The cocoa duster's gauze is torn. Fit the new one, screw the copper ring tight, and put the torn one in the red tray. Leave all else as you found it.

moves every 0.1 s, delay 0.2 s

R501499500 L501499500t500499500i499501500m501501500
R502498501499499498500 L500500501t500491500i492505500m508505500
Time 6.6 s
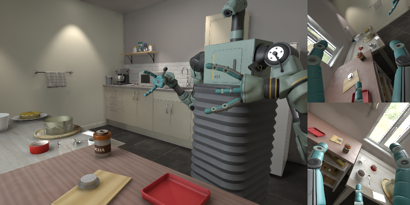C509 R496516532447511416415501553142t500418647i571541647m429541647e579557587 L549514404417507555555515582142t500582647i571459647m429459647e637563397

R503498503496498493500 L498501501499501499500t500488500i490506500m510506500
R505497505492497485500 L496503501497501498500t500489500i490505500m510505500
R506497507488496476500 L494505501496502498500t500492500i490505500m509505500
R508497507485494467500 L490508502494502497500t500494500i490505500m510505500
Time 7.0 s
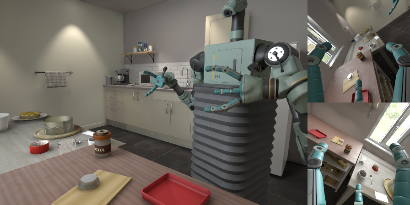C509 R497516532449511414415510552142t500418647i571541647m429541647e579557588 L549515404417509556556516581125t500571647i561465647m439465647e637562396

R509497507483493459500 L486511503492502495500t500495500i492505500m508505500
R509498504483493454500 L482513504490502493500t500495500i497502500m503502500
R508499502484494451500 L479514506488503492500t500495500
R507501498486495449500 L476515509487503491500t500495501i488507500m512507500
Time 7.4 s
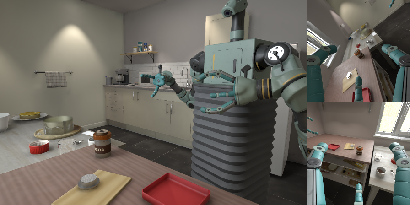C509 R501516534465515408432564536142t500418647i571541647m429541647e576552594 L543520405420521556560520577106t500563647i552470647m448470647e635559392

R507503495488496448500 L474514512486502491500t500500499i499501500m502501500e477485480
R506505491490498448500 L473514514485502490500t500498500i496502500m504502500e472484481
R505506489491499448500 L473512516484502490500t500499499i505497499m495497499
R504507486493501448500 L473511517484501490500
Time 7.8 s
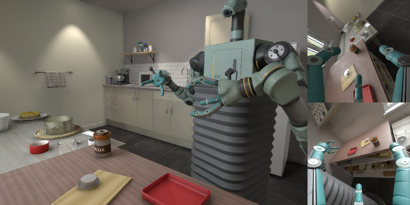C509 R503517533478518404478595523142t500418647i571541647m429541647e572547599 L534526409425537554564525572098t500560647i548472647m452472647e627554384

R503508483495502447500e486494504 L473510518484501490500e467472478
R503510481497503447500 L473509519484501490500e465465475
R502511479498504447500 L474508519484501489500e461460475
R501513477499506447500 L475508521484501488500e456458480
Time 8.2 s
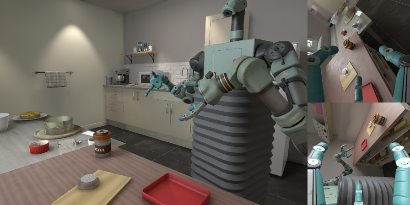C509 R504520527490521403542590515142t500418647i571541647m429541647e567545601 L524531415432557546569531565102t500559646i551470646m449470646e615544376

R501513475500507447500 L475508522484502488500e451457487
R500514473501508448500 L474508523484503487500e447454492
R500515472501509448500 L475509523484503486500e445451497
R500517471502510448500 L475509524484503486500e444447503
